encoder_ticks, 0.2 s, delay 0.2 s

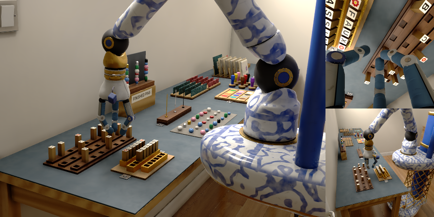R joints -32 30 -20 110 15 41 4, 480 121 84, 1 0 -100, 100 0 1, 16, tips 0 -29 147, 8 5 146, -9 5 147. Torso joints 519. Base. Camera -155 1070 482, 43 -86 -28, -89 -46 4
1679,2393,1818,3304,2221,2515,2089,16,0,-29,147,8,5,146,-9,5,147,519,0,0,2048

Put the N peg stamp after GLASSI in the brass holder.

1790,2514,1833,3083,2238,2622,2022,17,0,-29,147,9,5,147,-9,5,147,519,0,0,2048
